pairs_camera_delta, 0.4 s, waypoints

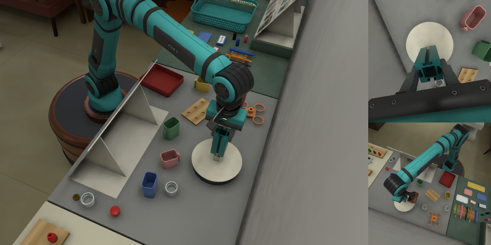R 120 39 938, -3 63 78, -92 -31 22, 45. Base. Camera 932, 3 -63 -78

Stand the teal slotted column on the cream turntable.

position x=-1 y=+23 z=+29 rotation rx=+0.0 ry=+0.0 rz=+0.0 grip=-10 | base forward=+0 left=+0 turn_left=+0.0
